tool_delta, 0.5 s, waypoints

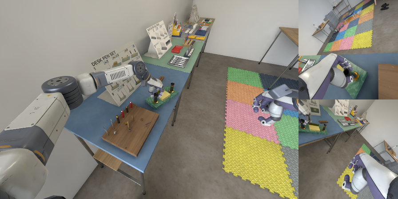R 380 337 267, 0 100 0, 20 0 98, 11, tips 18 28 107, 18 66 108, 6 43 74, -10 40 66, -21 39 59. L 41 495 549, 0 100 0, -97 0 -23, 14, tips 16 -32 124, 24 -59 124, 6 -63 125, -10 -43 56, -22 -42 51. Head 12 44. Camera 1350, 0 69 72, 100 0 0

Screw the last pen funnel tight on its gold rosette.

R500501501500500500501t500500500i500500500m500500500r500500500l501500500 L498499501501501568487t499483494i499503499m500510496r500500500l500500500 E501500
